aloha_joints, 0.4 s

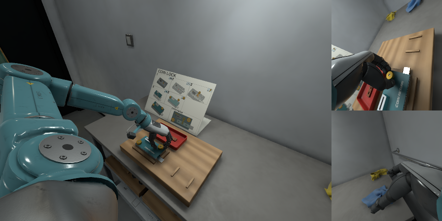R joints -3 26 29 140 61 -70 52, 425 -270 226, 36 77 -53, 92 -38 6, 96, tips 15 -12 123, 21 106 124, 4 106 125. L joints 63 104 -85 118 -83 24 160, 361 446 87, 0 0 -100, -91 42 0, 29, tips 15 -25 124, 24 -68 125, 7 -69 125. Torso joints 294. Base. Head 55 34. Camera 125 72 568, 48 68 -55, 82 -58 0
[1.104, 1.821, -1.487, 2.052, -1.444, 0.427, 2.788, 0.30, 0.015, -0.025, 0.124, 0.024, -0.068, 0.125, 0.007, -0.069, 0.125, -0.047, 0.452, 0.509, 2.448, 1.066, -1.227, 0.901, 1.00, 0.015, -0.012, 0.123, 0.021, 0.106, 0.124, 0.004, 0.106, 0.125, 0.294, 0.000, 0.000, 0.000, 0.953, 0.588]

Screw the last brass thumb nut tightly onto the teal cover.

[1.107, 1.820, -1.490, 2.051, -1.435, 0.428, 2.775, 0.21, 0.015, -0.029, 0.124, 0.024, -0.064, 0.125, 0.007, -0.064, 0.125, -0.047, 0.452, 0.509, 2.448, 1.066, -1.227, 0.901, 1.00, 0.015, -0.012, 0.123, 0.021, 0.106, 0.124, 0.004, 0.106, 0.125, 0.294, 0.000, 0.000, 0.000, 0.952, 0.588]
